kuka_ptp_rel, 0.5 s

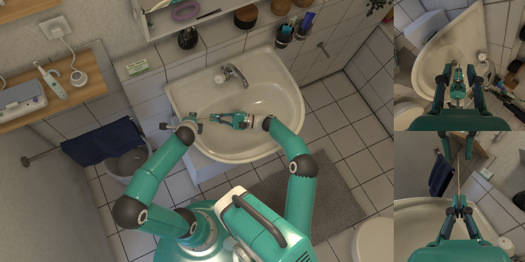R joints -20 65 77 81 70 10, 499 230 936, -22 97 -3, 78 20 59, 1. L joints -2 -12 129 135 -34 -50, 432 291 1006, 58 9 -81, 78 19 59, 34. Torso joints 447. Camera -1 115 2135, 33 12 -94, 35 -94 0

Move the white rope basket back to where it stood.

R: PTP_REL {A1 0.02, A2 0.09, A3 -0.16, A4 -0.04, A5 0.02, A6 0.10}
R: GRIP(0.3)
L: PTP_REL {A1 -0.06, A2 -4.07, A3 -3.30, A4 4.00, A5 -7.32, A6 0.54}
L: GRIP(60.0)
